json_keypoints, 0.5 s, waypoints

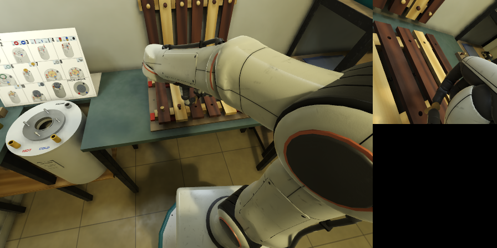R 500 94 89, -4 -14 -99, 69 -72 7, 2, tips 24 49 154, 26 81 156, 9 64 89, -14 60 80, -31 60 72. Camera 13 155 603, 58 -2 -81, -3 -100 0
{"arm": {"points": [505.8, 110.6, 207.5, 492.9, 101.8, 88.0, 508.1, 85.9, 89.6], "thumb": [24.4, 49.3, 153.8], "index": [25.7, 81.1, 156.2], "middle": [9.1, 64.3, 88.5], "ring": [-14.5, 60.1, 79.6], "little": [-31.2, 59.6, 72.4]}}

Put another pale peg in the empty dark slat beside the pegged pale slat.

{"arm": {"points": [507.1, 110.3, 191.6, 494.5, 101.4, 72.2, 508.3, 87.0, 73.5], "thumb": [25.2, 56.7, 150.7], "index": [26.8, 73.5, 152.8], "middle": [9.1, 64.3, 88.4], "ring": [-14.8, 60.5, 79.1], "little": [-30.3, 59.0, 72.5]}}
